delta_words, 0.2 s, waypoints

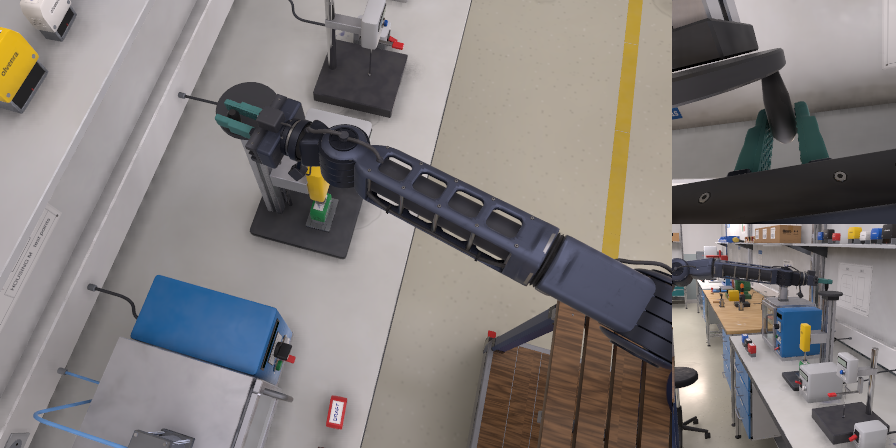R -204 740 491, -90 9 43, -43 0 -90, 22. Camera 1241, -2 93 36, 100 2 0

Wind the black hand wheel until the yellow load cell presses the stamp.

R left 22 down 8 away 13 tipright 1 close 3
